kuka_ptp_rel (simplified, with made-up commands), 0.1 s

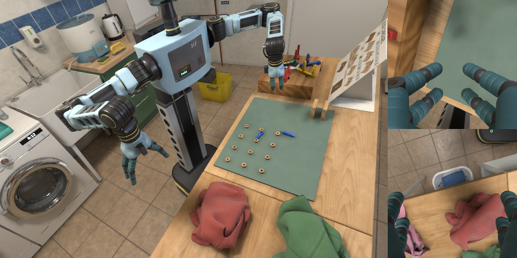R joints -51 85 68 114 -86 107 110, 361 -441 258, 0 0 -100, 0 100 0, 112, tips 19 -66 131, 19 66 131, -19 66 131, -19 -66 131. L joints 90 64 -94 123 -97 98 4, 394 272 158, -3 22 -97, 57 -80 -20, 23, tips 18 20 131, 19 -20 131, -19 -20 131, -19 20 131. Torso joints 726. Base. Camera 840 -543 776, -62 40 -68, 68 71 -19

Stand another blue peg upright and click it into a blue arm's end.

L: PTP_REL {A1 -0.54, A2 -4.87, A3 -0.75, A4 -2.24, A5 -0.48, A6 1.02, A7 -6.12}
L: GRIP(23.0)
